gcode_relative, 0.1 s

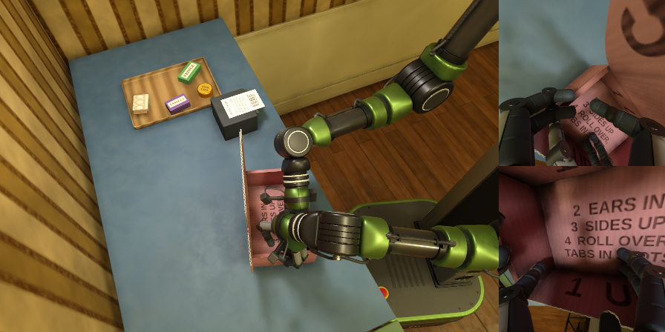R 506 56 37, -1 29 -96, 0 -96 -29, 106, tips 0 -62 146, 12 59 147, -12 63 146. L 564 122 75, 25 2 -97, 70 -70 17, 18, tips 0 19 129, 12 -17 130, -12 -14 127. Base. Camera 624 395 921, -1 -52 -86, -100 8 -3

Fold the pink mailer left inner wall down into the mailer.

T1 G91 G1 X0.2 Y-1.1 Z0.4 A0.0 B0.0 C0.0 S108.3
T1 M100 (middle) 0.0 -1.1 0.1
T2 G91 G1 X-0.1 Y0.0 Z2.0 A0.0 B0.0 C0.0 S25.6
